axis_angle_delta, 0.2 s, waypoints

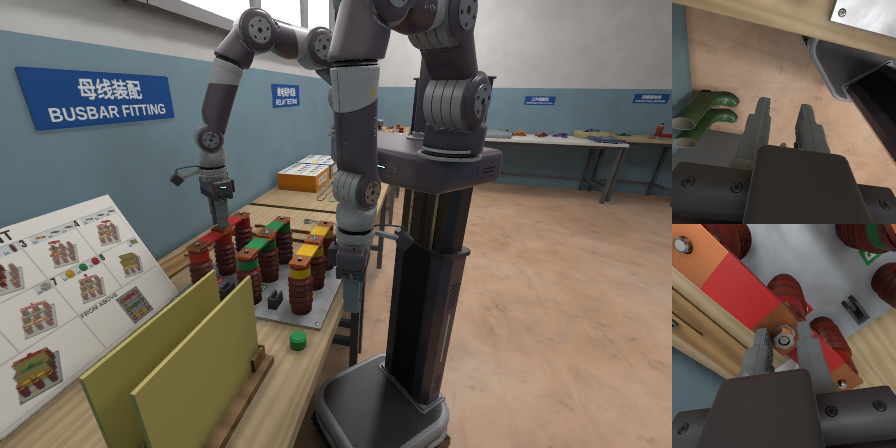R 466 -211 1020, 0 -1 -100, -19 98 0, 26. L 324 227 983, 0 0 -100, -70 -72 0, 27. Base. Camera 618 631 1351, -49 -78 -39, -85 53 1

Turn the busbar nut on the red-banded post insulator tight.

right position: 0.0 0.0 0.0; rotation: 0.09 0.18 0.98 0.5
left position: 0.0 0.0 0.0; rotation: -0.41 -0.91 0.07 1.0
base: 0.0 0.0 0.0
